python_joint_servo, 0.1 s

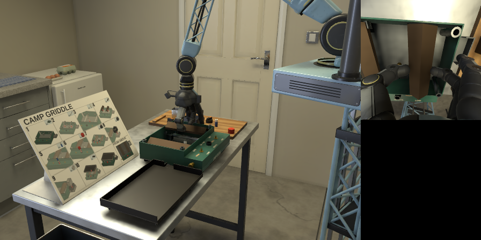R joints -21 49 6 116 -17 16 112, 564 256 87, -1 0 -100, 35 -94 0, 46, tips 0 -37 160, 30 95 176, 0 32 161, -30 95 176. Torso joints 700. Base. Camera -452 1228 611, 70 -64 -33, -68 -74 -1
arm.servo_j([-0.374, 0.854, 0.113, 2.024, -0.299, 0.286, 1.950])
arm.gripper.move(0.046)
arm.move_thumb(0.000, -0.037, 0.160)
arm.move_index(0.030, 0.095, 0.176)
arm.move_middle(0.000, 0.032, 0.161)
arm.move_ring(-0.030, 0.095, 0.176)
torso.move(0.700)
base.move(0.000, 0.000, 0.000)

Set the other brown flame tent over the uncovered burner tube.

arm.servo_j([-0.384, 0.883, 0.101, 2.015, -0.298, 0.262, 1.950])
arm.gripper.move(0.030)
arm.move_thumb(0.000, -0.028, 0.157)
arm.move_middle(0.000, 0.018, 0.156)
